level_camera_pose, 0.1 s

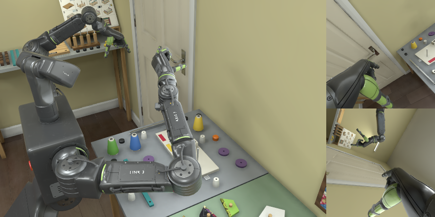R 17 500 1120, 53 -6 85, -77 -45 45, 72, tips 15 -12 123, 15 106 124, 6 44 74, -10 41 66, -21 39 60. L -237 608 1423, 0 100 0, -90 0 -44, 72, tips 15 12 123, 15 -106 124, 6 -44 74, -10 -40 66, -21 -39 60. Base. Camera 978, -2 55 84, 100 3 0
R504625530553494585423455545072t500500500i500500500m500500500r500500500l500500500 L441652606500600500410500456072t500500500i500500500m500500500r500500500l500500500 B500500500

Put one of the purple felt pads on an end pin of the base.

R519633522556524579459425552072l501499501 Lm500500501l501501500
